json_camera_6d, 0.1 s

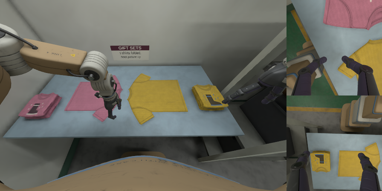R 380 20 352, 0 61 79, -100 0 0, 126, tips 0 -74 146, 0 74 147. L -150 94 547, 0 61 79, 30 -75 58, 40, tips 0 28 146, 0 -28 147. Base. Head 0 52. Camera 620, 0 -61 -79
{"right": {"position": [0.380, 0.020, 0.352], "rotation": [-0.002, 0.789, -0.614, -1.000, -0.002, 0.000], "gripper": 0.126, "thumb": [0.000, -0.074, 0.146], "index": [0.000, 0.074, 0.147]}, "left": {"position": [-0.150, 0.094, 0.547], "rotation": [-0.954, -0.234, 0.186, 0.299, -0.754, 0.585], "gripper": 0.040, "thumb": [0.000, 0.028, 0.146], "index": [0.000, -0.028, 0.147]}, "base": [0.000, 0.000, 0.000], "head": [0.002, 0.908]}

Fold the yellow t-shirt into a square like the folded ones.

{"right": {"position": [0.380, 0.020, 0.352], "rotation": [-0.002, 0.789, -0.615, -1.000, -0.002, 0.000], "gripper": 0.126, "thumb": [0.000, -0.074, 0.146], "index": [0.000, 0.074, 0.147]}, "left": {"position": [-0.166, 0.098, 0.562], "rotation": [-0.985, -0.134, 0.108, 0.172, -0.778, 0.604], "gripper": 0.040, "thumb": [0.000, 0.028, 0.146], "index": [0.000, -0.028, 0.147]}, "base": [0.000, 0.000, 0.000], "head": [0.001, 0.908]}
